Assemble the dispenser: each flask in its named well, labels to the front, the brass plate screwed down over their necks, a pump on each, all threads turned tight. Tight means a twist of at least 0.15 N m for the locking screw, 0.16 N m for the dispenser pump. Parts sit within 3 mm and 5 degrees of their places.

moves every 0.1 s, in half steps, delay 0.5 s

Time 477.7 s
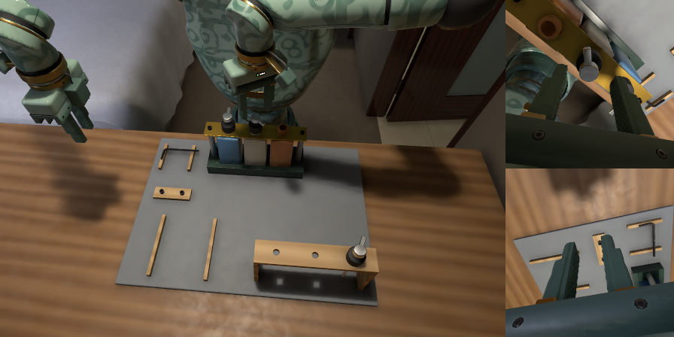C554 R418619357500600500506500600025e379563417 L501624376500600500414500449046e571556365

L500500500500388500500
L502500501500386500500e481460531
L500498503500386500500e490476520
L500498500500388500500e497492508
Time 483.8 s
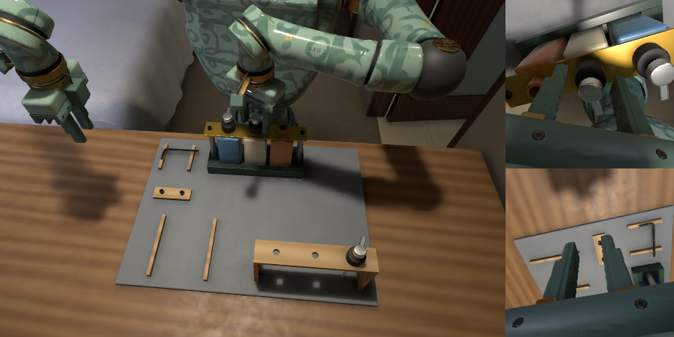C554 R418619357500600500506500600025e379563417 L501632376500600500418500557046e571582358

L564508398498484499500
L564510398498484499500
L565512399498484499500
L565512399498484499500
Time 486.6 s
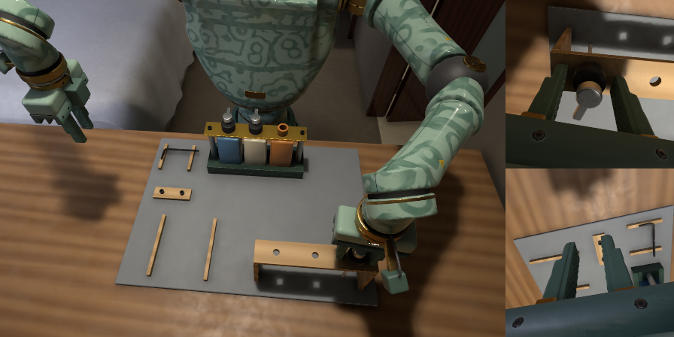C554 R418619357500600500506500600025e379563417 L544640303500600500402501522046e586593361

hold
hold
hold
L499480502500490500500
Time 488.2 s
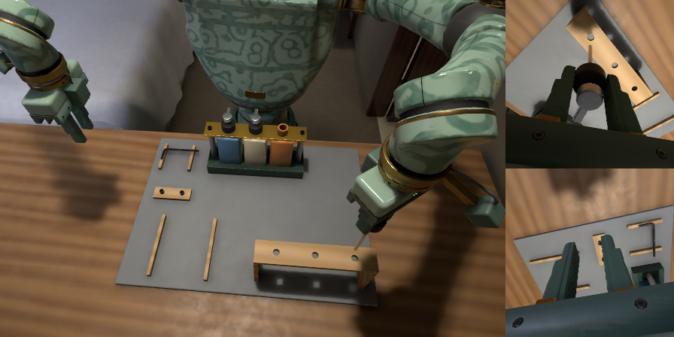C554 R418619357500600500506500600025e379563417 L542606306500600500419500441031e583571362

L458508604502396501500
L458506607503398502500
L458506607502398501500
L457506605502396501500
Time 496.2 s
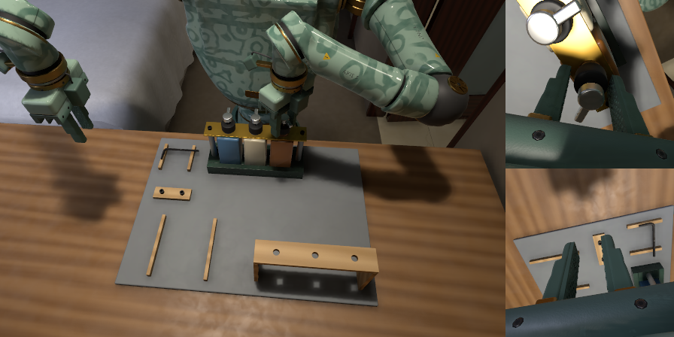C554 R418619357500600500506500600025e379563417 L516636375500600500574500567047e583604362

L500458500498472499500
L500458500500458500500
L502462501502444501500
L502468501500430500500
L499482502500412500500
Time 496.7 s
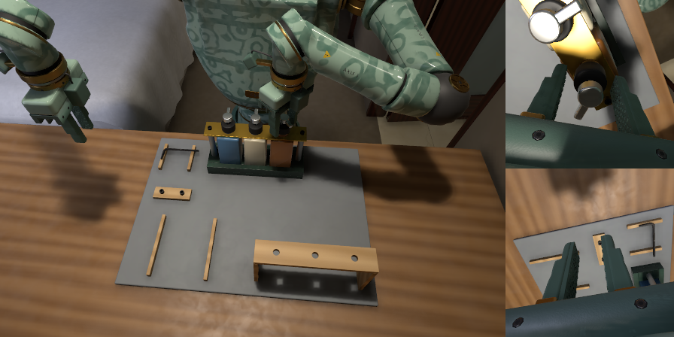C554 R418619357500600500506500600025e379563417 L516635375500600501574500568047e583601362

L499492502500396500500
L500498500499390502500e508462506
L502498501499388502500
L502500501500388500500
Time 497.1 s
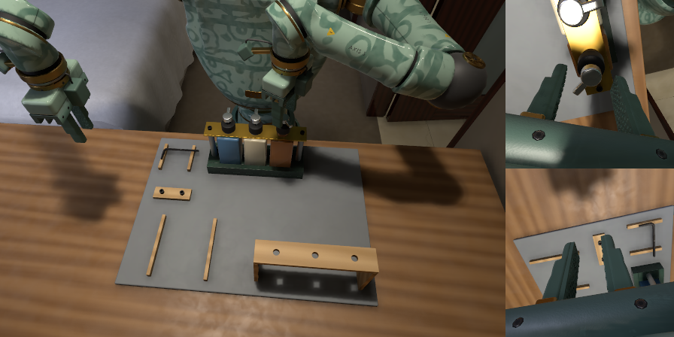C554 R418619357500600500506500600025e379563417 L516625375500600500550500586047e584590361

L500500503500388500500
L499498502500388500500
L500498500502388501500
L500498500500388500500
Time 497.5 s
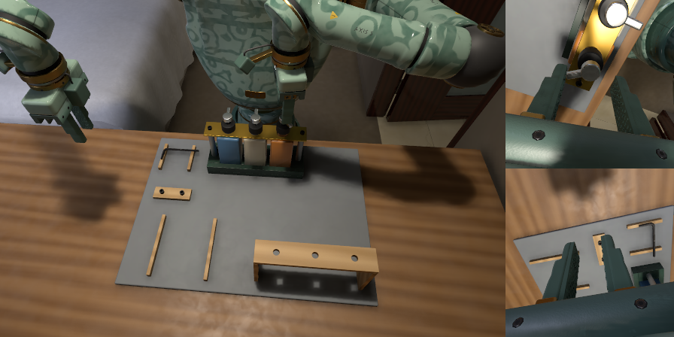C554 R418619357500600500506500600025e379563417 L516623375500600500481500598047e586579362

L502498501500388500500
L500498503500388500500
L500500503500388500500
L499500502500388500500
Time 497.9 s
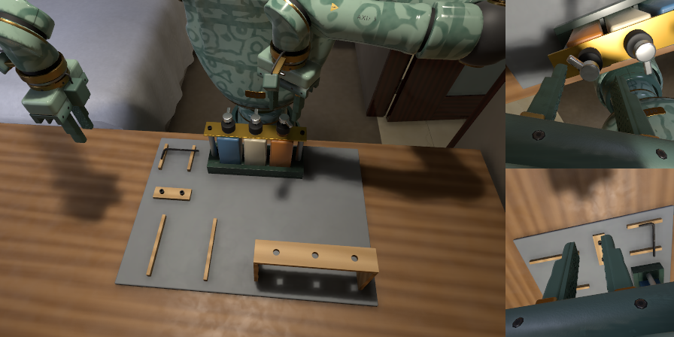C554 R418619357500600500506500600025e379563417 L516623375501600500421501561047e587570364

L500498500500388500500
L500498500500388500500
L502498501500388500500
L500498503500386500500
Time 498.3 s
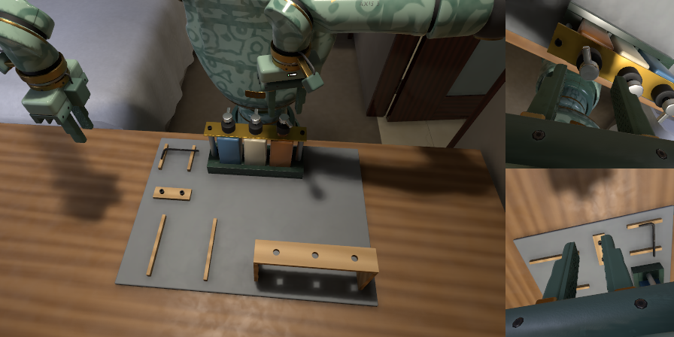C554 R418619357500600500506500600025e379563417 L516623375500600500404500473047e587560367

L499498502500386500500
L499498502500388500500e482450529
L500498500500388500500
L502500501500388500500e487470520
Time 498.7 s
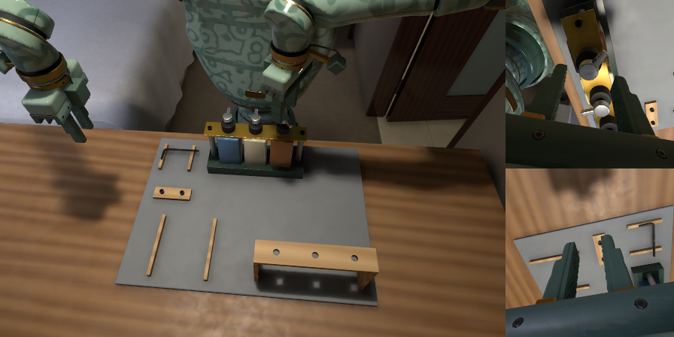C554 R418619357500600500506500600025e379563417 L516623375500600500445500416047e586551371

L502500501499388502500e498492506
L502500501499388502500e503502500
L500506500502390501500e500504497
L499528502502396501500e484500495
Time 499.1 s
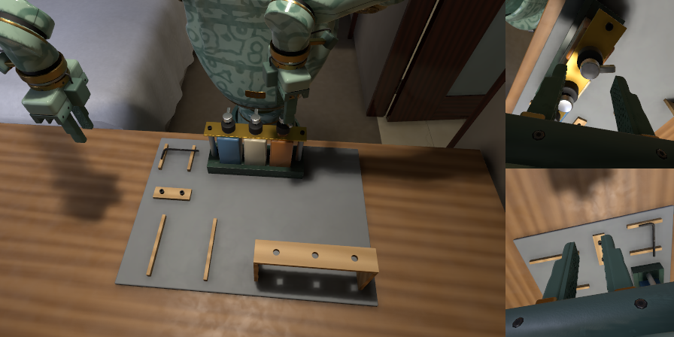C554 R418619357500600500506500600025e379563417 L516623375500600500535500406047e582541376

L499548502500404500500e478508486
L500552503500418500500e475508486
L502544501500438500500
L500526500499466502500
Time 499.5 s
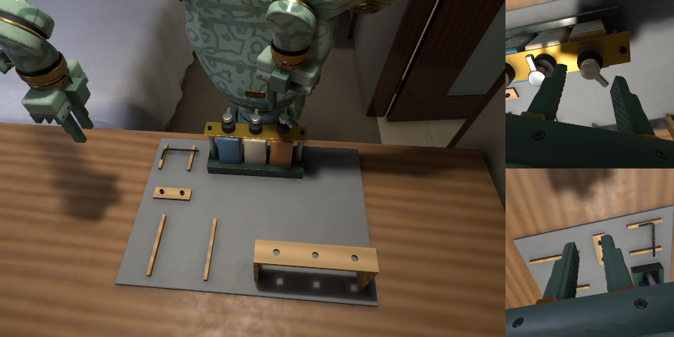C554 R418619357500600500506500600025e379563417 L516623375500600499593500462047e581537379

L500512503499490502460
L500504503500500500460
L500502500500500500462
hold
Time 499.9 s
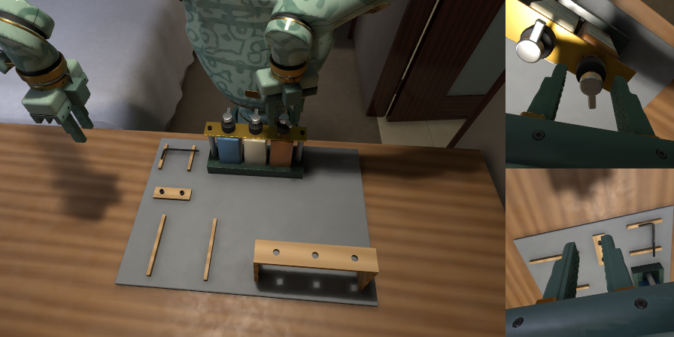C554 R418619357500600500506500600025e379563417 L516630375500600500597500524047e577538377

hold
hold
L500500500500514500500
L500500500500554500500
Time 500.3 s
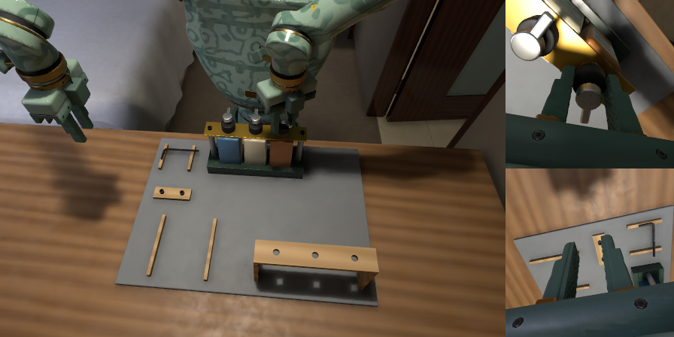C554 R418619357500600500506500600025e379563417 L516635376500600500590500544031e574538376

L500500500500592500500
L500500500500608500500
L500500500500610500500
L500500500498610499500
L500500500497608500500
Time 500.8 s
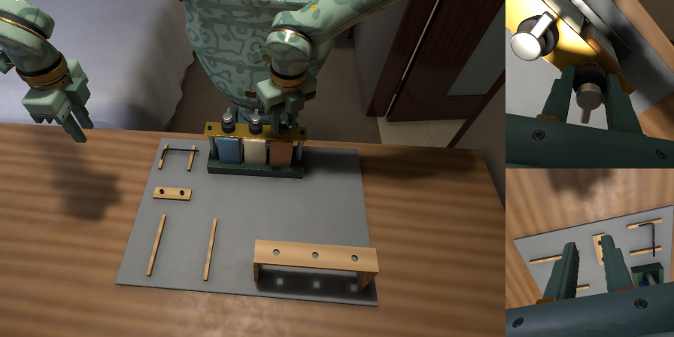C554 R418619357500600500506500600025e379563417 L516635375500600500591500542031e575538376

L500500500499608502500
L500500500500610500500
L500500500500610500500
L500500500498610499500
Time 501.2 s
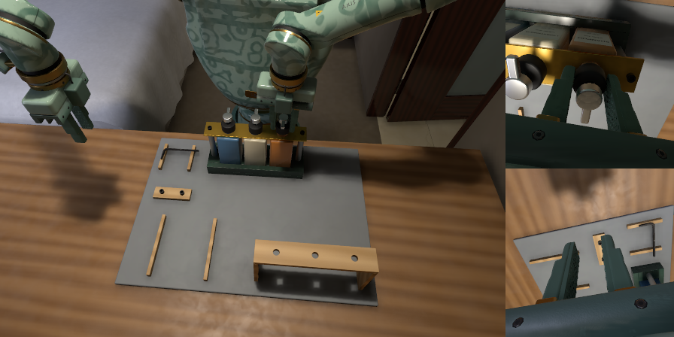C554 R418619357500600500506500600025e379563417 L516635376500600501596500471031e580547371

L500500500497608500500
L500500500499608502500
L500500500499610502500
L500500500497610500500
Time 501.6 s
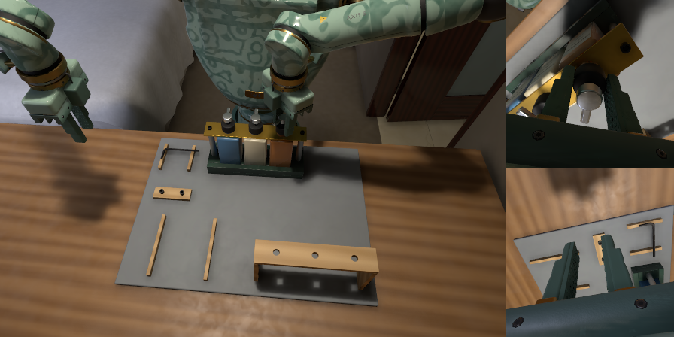C554 R418619357500600500506500600025e379563417 L516636376500600501546501411031e583556367

L500500500497608500500
L500500500499608502500
L500500500500610500500
L500500500500610500500
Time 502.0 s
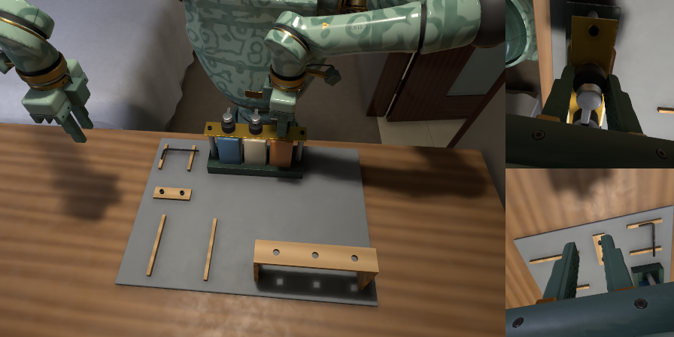C554 R418619357500600500506500600025e379563417 L516636376500600501469501405031e585564365

L499502502499610502500
L499502502499608502500
L499502502499608502500
L500502500499610502500
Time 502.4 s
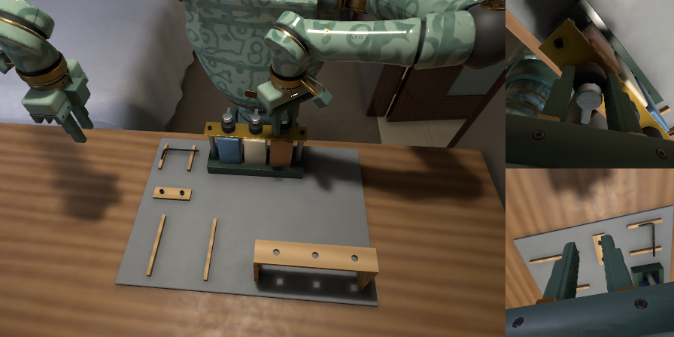C554 R418619357500600500506500600025e379563417 L516636375500600501410501456031e587572363

L500500500500610500500
L500500500500610500500
L502500501500610500500
L502500501500608500500
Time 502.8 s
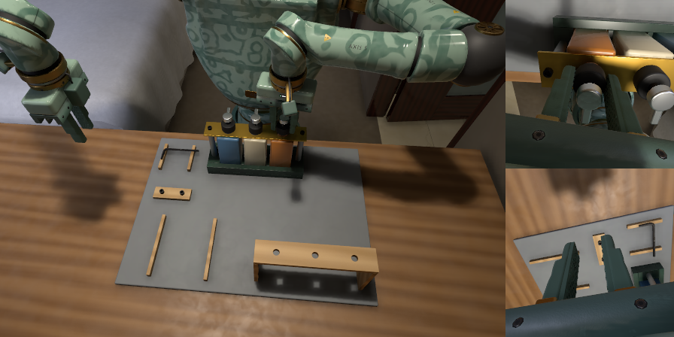C554 R418619357500600500506500600025e379563417 L516636375501600500406501534031e586580362

L502502501500608500500
L502502501500610500500
L502502501500610500500
L500502500500596500500
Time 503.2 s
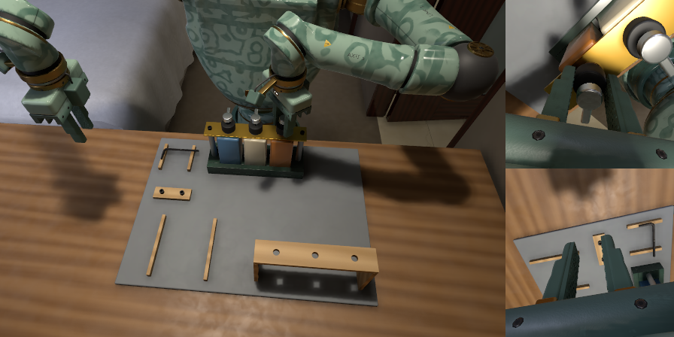C554 R418619357500600500506500600025e379563417 L516636375501600500460500591031e586588361

L500500500500556500500
hold
hold
L500500500500500500515
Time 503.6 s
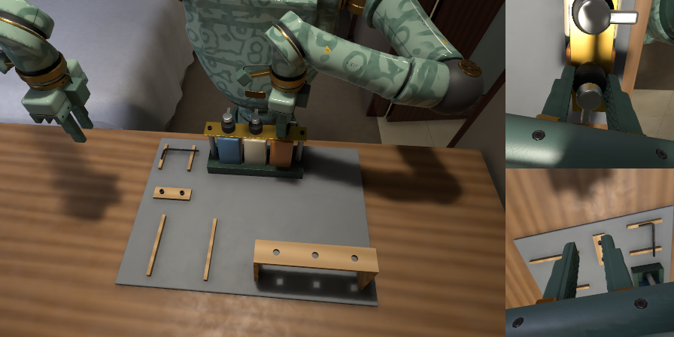C554 R418619357500600500506500600025e379563417 L516636375500600500537500593031e585596362

hold
hold
hold
L500498503
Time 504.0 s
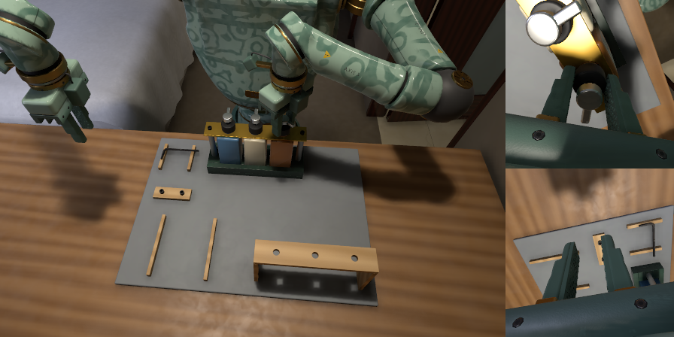C554 R418619357500600500506500600025e379563417 L516636375500600500574500567031e584601362

L500486503500494500500
L502470501497486500500
L500460500497468500500
L500458500500448500500
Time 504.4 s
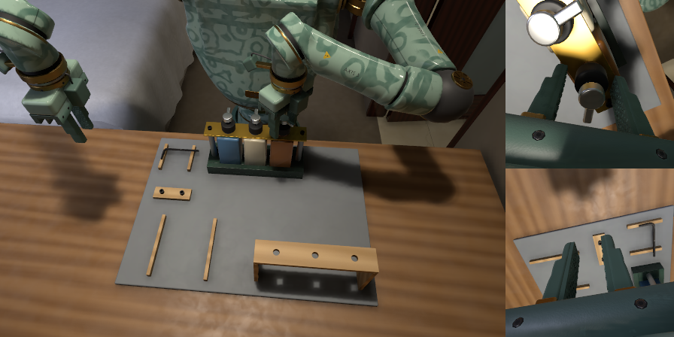C554 R418619357500600500506500600025e379563417 L516636375500600501574500567046e584601362

L500460500502426501500
L500462500502408501500
L500474503500396500500
L500488503500390500500
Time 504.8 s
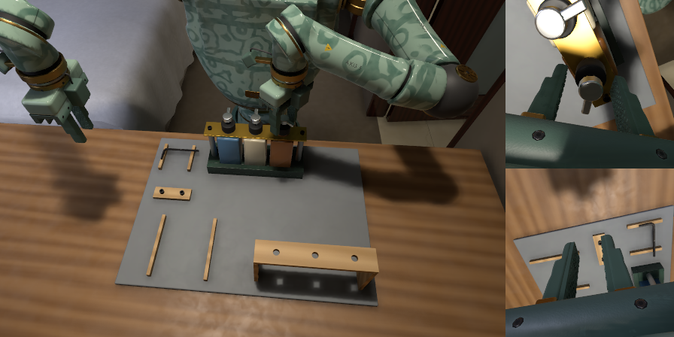C554 R418619357500600500506500600025e379563417 L516632375500600499569501573046e584597361

L502498501500388500500
L500500500502386501500
L500498500500386500500
L499498502500388500500
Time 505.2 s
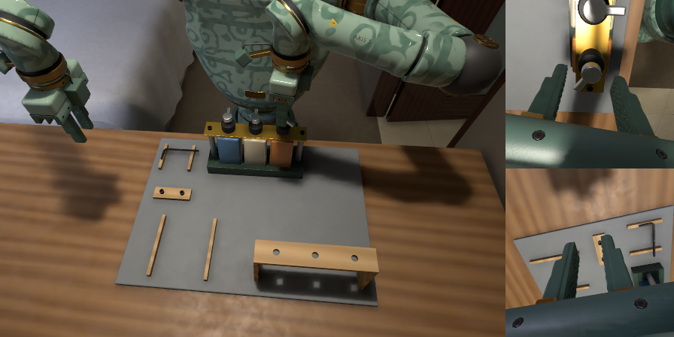C554 R418619357500600500506500600025e379563417 L516624375500600500518500598046e585584361

L500498503500388500500
L502498501500386500500
L502498501500386500500
L499498502500388500500
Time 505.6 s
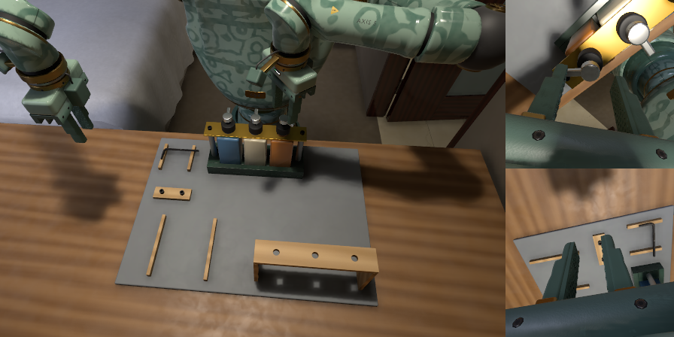C554 R418619357500600500506500600025e379563417 L516624375500600500439500579046e587573363

L499498502500388500500
L500498500500386500500
L502500501500386500500
L502500501500388500500
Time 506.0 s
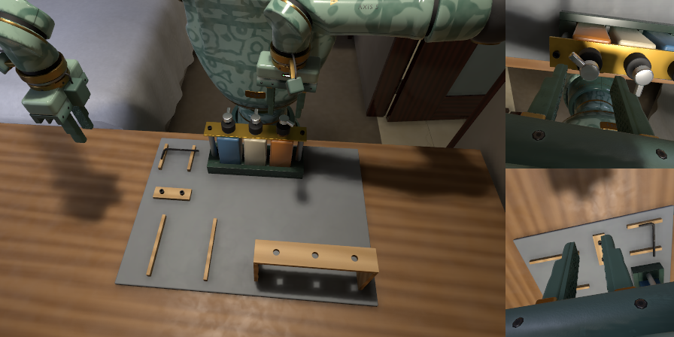C554 R418619357500600500506500600025e379563417 L516624375501600500402500519046e587563366

L499498502500388500500
L499498502500386500500
L500498503500386500500
L502498501500388500500
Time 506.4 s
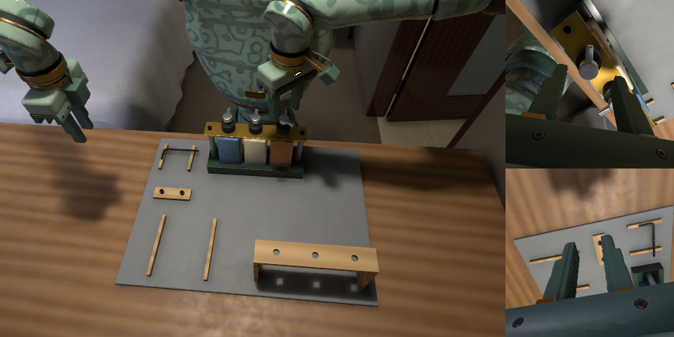C554 R418619357500600500506500600025e379563417 L516624375500600500427501432046e586553369

L500498500500388500500e483462525
L500500500500386500500e492480514
L500500503500386500500e500496503
L502500501500386500500e504502498
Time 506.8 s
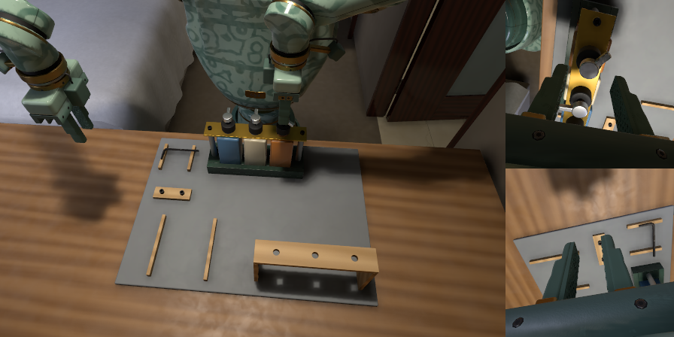C554 R418619357500600500506500600025e379563417 L516624375500600500501500400046e583544374

L500498500499386502500e503500500
L500500500499388502500e501502498
L500518503500414500500e496508492
L500542503502450501500
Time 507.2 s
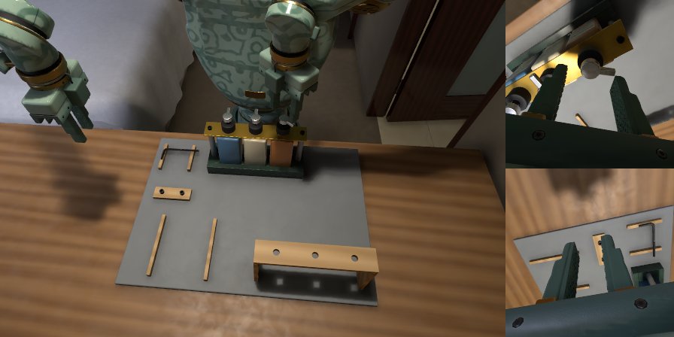C554 R418619357500600500506500600025e379563417 L516624375500600500574500433046e580537379

L500552500502474501500
L500548500500482500500
L500534503
L500520503500496500460
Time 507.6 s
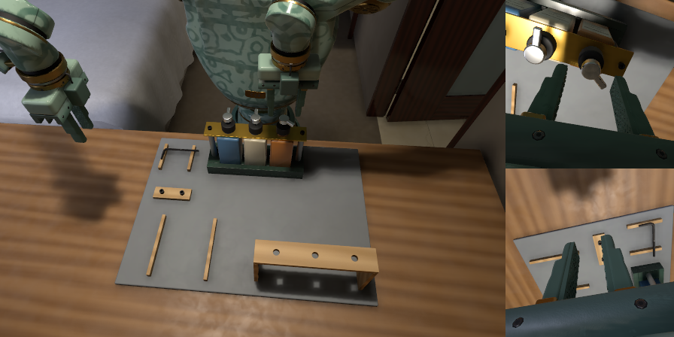C554 R418619357500600500506500600025e379563417 L516624375500600499600500508046e580537379

L502510501500500500460
L500502500499500502460
hold
hold
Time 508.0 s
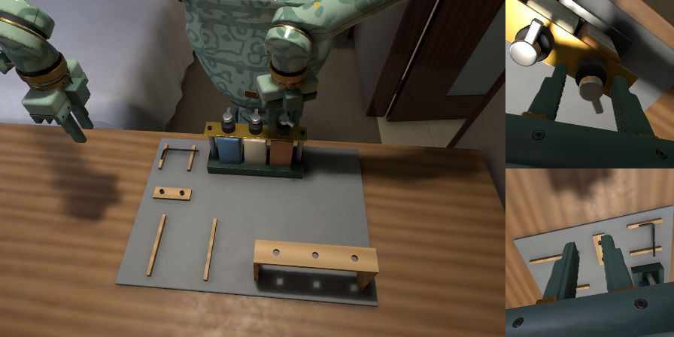C554 R418619357500600500506500600025e379563417 L516633375500600500596500527046e577540375

hold
L500500500500514500500
L500500500500552500500
L500500500500590500500
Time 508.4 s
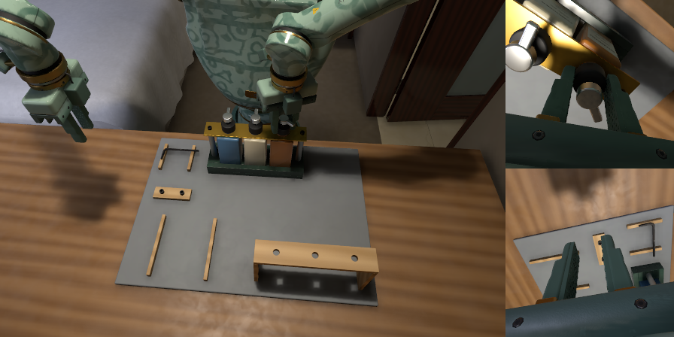C554 R418619357500600500506500600025e379563417 L516636376500600500596500528031e576541374

L500500500500606500500
L500500500499608502500
L500502500499608502500
L500502500499608502500
L500500500498608499500
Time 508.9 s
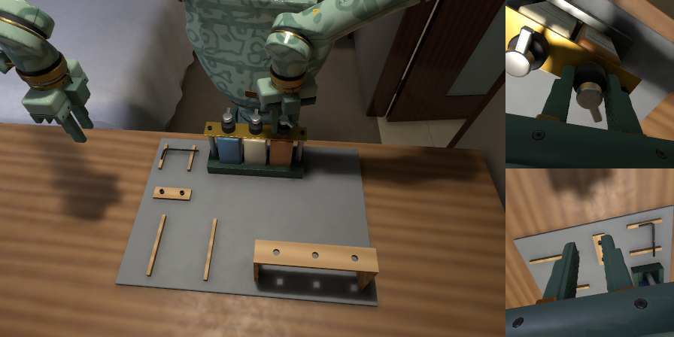C554 R418619357500600500506500600025e379563417 L516636375500600500598500520031e577543373

L500500500498608499500
L500500500499608502500
L500500500499608502500
L500500500499608502500
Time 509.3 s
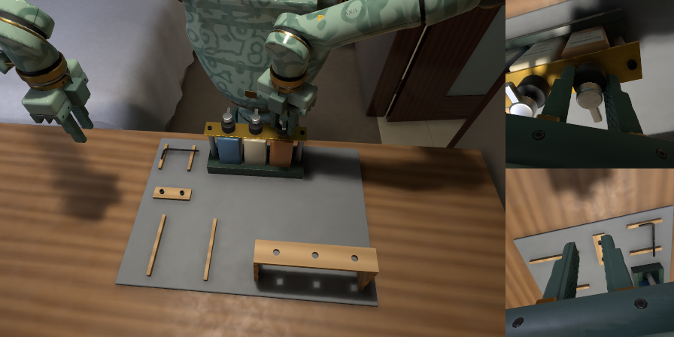C554 R418619357500600500506500600025e379563417 L516636376500600501579501439031e582552369

L500500500498608499500
L500500500497608500500
L500500500499608502500
L500500500499608502500
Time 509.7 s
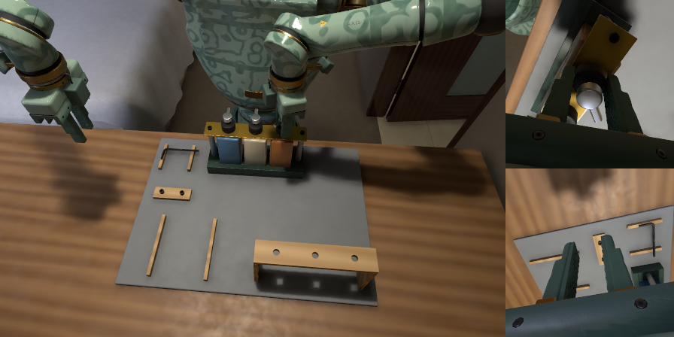C554 R418619357500600500506500600025e379563417 L516636376500600501512501401031e584560366

L499502502499608502500
L499502502499608502500
L500502500499600502500
L500502500499580502500
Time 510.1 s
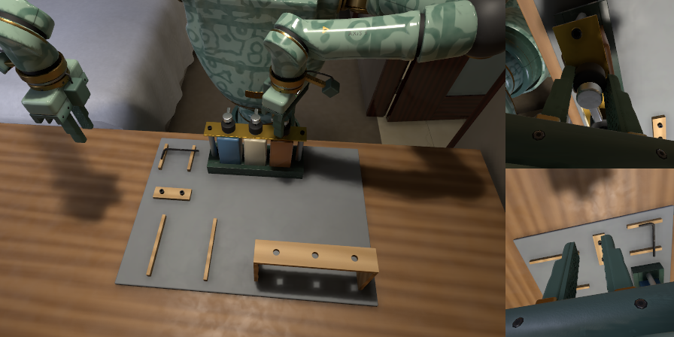C554 R418619357500600500506500600025e379563417 L516636376501600501438501422031e586568364

L500500500500560500500
L499500502500546500500
L499502502499538502500
L499502502499532502500
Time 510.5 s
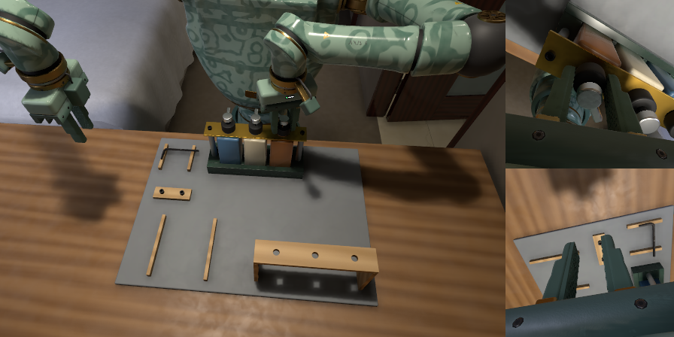C554 R418619357500600500506500600025e379563417 L516636375501600500401501489031e586576362

L500500500500526500500
L500500500500520500500
L500500500500514500500
L500500500500508500500
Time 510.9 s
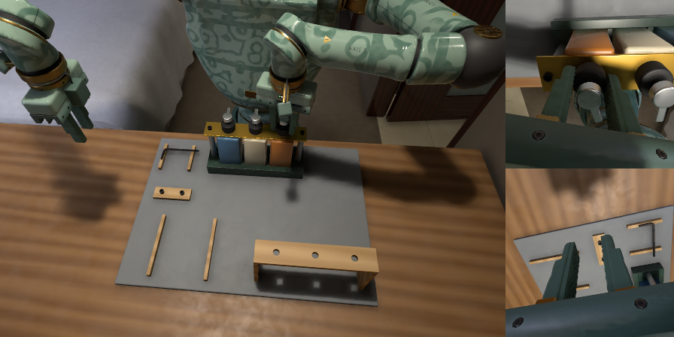C554 R418619357500600500506500600025e379563417 L516636375501600500407501537031e586581362

hold
hold
L500500500500500500515
hold
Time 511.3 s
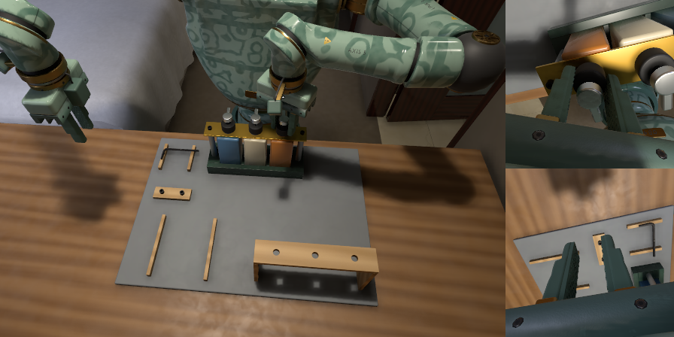C554 R418619357500600500506500600025e379563417 L516636375501600500416501554031e587583361

hold
hold
L500492503
L500474503500502500500
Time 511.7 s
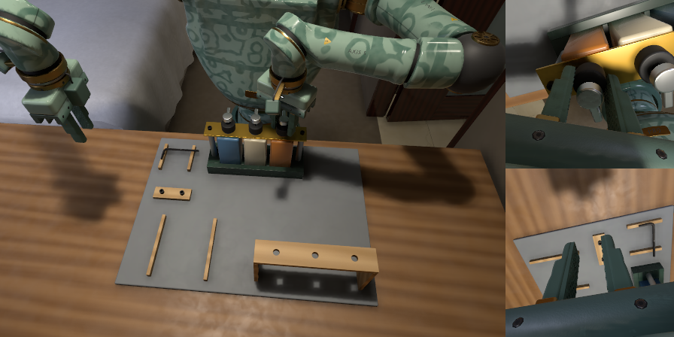C554 R418619357500600500506500600025e379563417 L516636375501600500417501556031e586583361

L500448500
L503416500
L516398492
L551416473
L587448453
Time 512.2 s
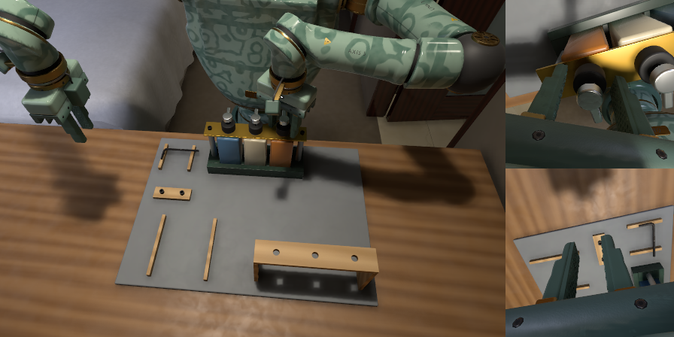C554 R418619357500600500506500600025e379563417 L516636375501600500417500556046e586583361

L609482440
L614502437
L616512435
L617514436
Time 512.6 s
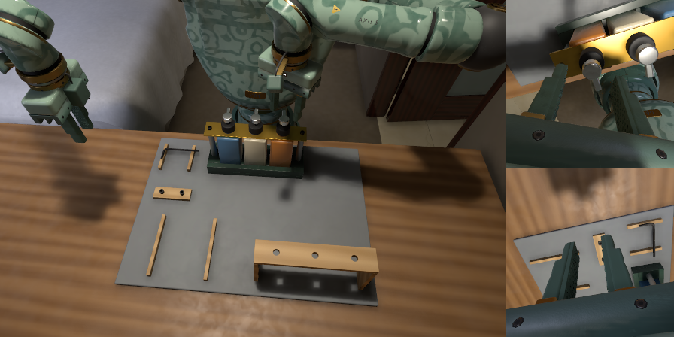C554 R418619357500600500506500600025e379563417 L517620375501600500418501557046e588571364

L617516436
L617516436
L613516438
L603514445
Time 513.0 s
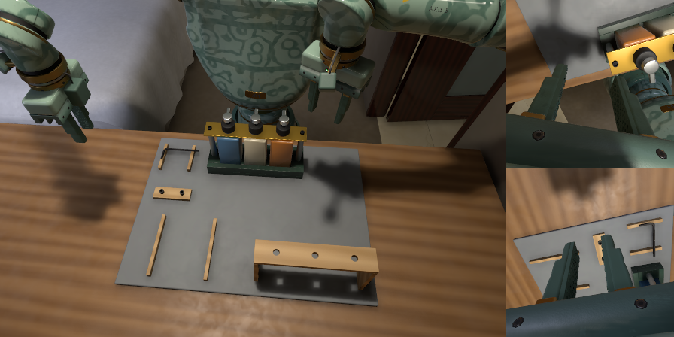C554 R418619357500600500506500600025e379563417 L537614363500600500418500557046e607572374

L576510460
L550506475
L524504488
hold
